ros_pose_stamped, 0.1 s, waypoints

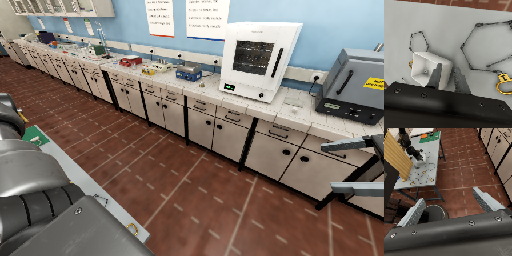R 466 -105 528, -8 80 -59, 99 10 1, 110. L 61 707 129, 8 54 -84, 5 -84 -54, 28. Base. Camera 123 46 793, 67 43 -61, 54 -84 0
right_pose: {position: {x: 0.4665, y: -0.1048, z: 0.5275}, orientation: {x: -0.597, y: -0.663, z: -0.305, w: 0.333}}
right_gripper: {position: 0.1100}
left_pose: {position: {x: 0.0609, y: 0.7073, z: 0.1287}, orientation: {x: -0.958, y: -0.012, z: -0.045, w: 0.282}}
left_gripper: {position: 0.0280}
base: {forward: 0.0000, left: 0.0000, turn_left: 0.000}

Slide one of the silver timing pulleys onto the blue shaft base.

right_pose: {position: {x: 0.4669, y: -0.1056, z: 0.5279}, orientation: {x: -0.597, y: -0.663, z: -0.305, w: 0.333}}
left_pose: {position: {x: -0.0109, y: 0.7753, z: 0.1207}, orientation: {x: -0.983, y: -0.053, z: 0.017, w: 0.176}}
base: {forward: 0.0000, left: 0.0000, turn_left: 0.001}
